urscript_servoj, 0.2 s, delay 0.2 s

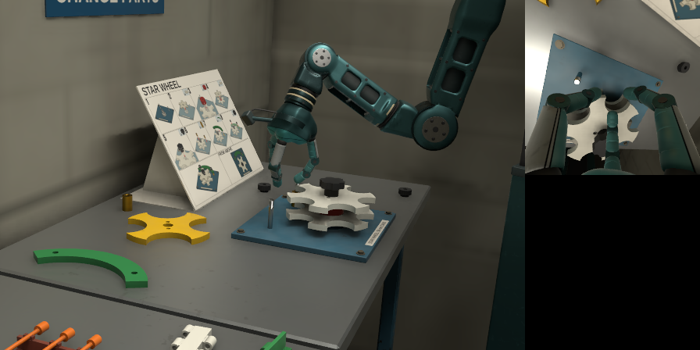R joints -38 6 117 24 -100 118, 361 228 112, 23 -13 -97, 23 -96 18, 40, tips 0 -28 153, 24 14 153, -25 14 153. Torso joints 786. Base. Camera -524 1293 485, 64 -72 -26, -74 -67 5
servoj([-0.6549, 0.1046, 2.0413, 0.4145, -1.7525, 2.0653])
rq_move(187)
set_thumb([0.000, -0.028, 0.153])
set_index([0.024, 0.014, 0.153])
set_middle([-0.025, 0.014, 0.153])
set_torso([0.786])
set_base([0.000, 0.000, 0.0000])

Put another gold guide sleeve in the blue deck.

servoj([-0.6447, 0.1143, 2.0210, 0.4210, -1.7496, 2.0561])
set_middle([-0.025, 0.015, 0.153])
set_base([0.027, 0.001, 0.0724])
